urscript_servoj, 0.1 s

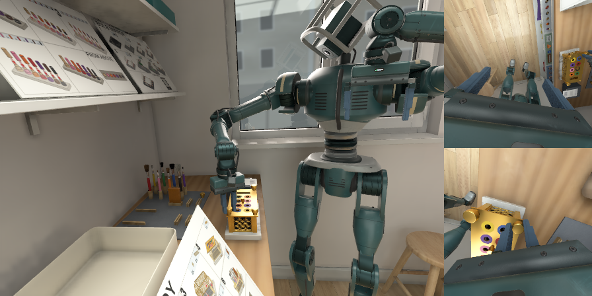R joints 61 51 -78 89 -108 79 164, 480 -287 115, 0 0 -100, 82 -58 0, 23. L joints 110 34 -85 105 -69 101 -106, 402 112 432, 0 0 -100, 0 -100 0, 110. Torso joints 488. Base. Camera 1093 108 517, -81 -54 -24, -54 84 -6
servoj([1.0694, 0.8826, -1.3625, 1.5590, -1.8826, 1.3789, 2.8586]) # right
rq_move(201) # right
servoj([1.9211, 0.5999, -1.4838, 1.8350, -1.2122, 1.7627, -1.8573]) # left
rq_move(0) # left
set_torso([0.488])
set_base([0.000, 0.000, 0.0000])

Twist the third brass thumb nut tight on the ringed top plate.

servoj([1.0719, 0.8798, -1.3641, 1.5524, -1.8800, 1.3868, 2.8461]) # right
rq_move(178) # right
set_base([0.000, 0.000, -0.0001])
